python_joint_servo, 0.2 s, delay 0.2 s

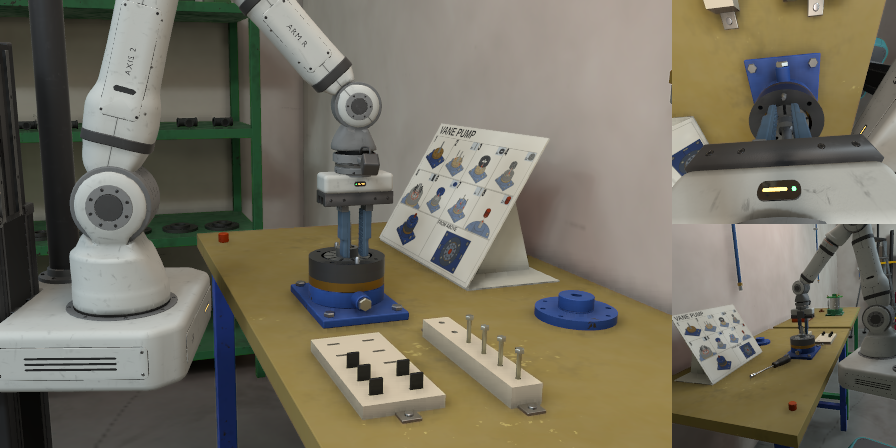R joints -4 7 131 0 42 -102, 419 27 104, 0 0 -100, -96 -27 0, 20. Torso joints 435. Base. Camera 352 -1056 368, 3 98 -20, 100 -3 0
arm.servo_j([-0.074, 0.121, 2.292, 0.002, 0.730, -1.772])
arm.gripper.move(0.020)
torso.move(0.435)
base.move(0.000, 0.000, 0.000)

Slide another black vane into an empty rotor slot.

arm.servo_j([0.003, 0.055, 2.260, 0.001, 0.827, -1.678])
